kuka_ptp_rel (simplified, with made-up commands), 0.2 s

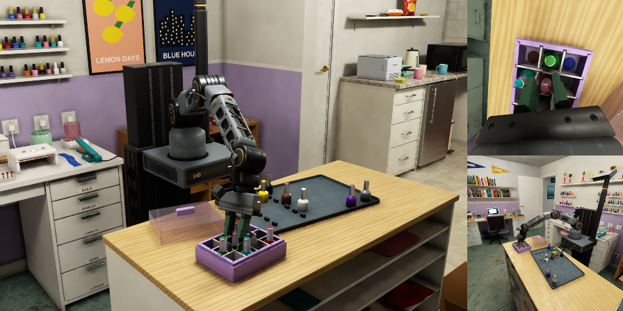R joints 20 60 59 -25 46 -117, 655 -275 85, 16 -38 -91, -93 -37 -1, 26. Torso joints 577. Base. Camera 1461 -971 622, -72 62 -30, 65 76 0

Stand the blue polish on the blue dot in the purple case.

PTP_REL {A1 -0.03, A2 -1.13, A3 -0.01, A4 0.43, A5 1.05, A6 -0.61}
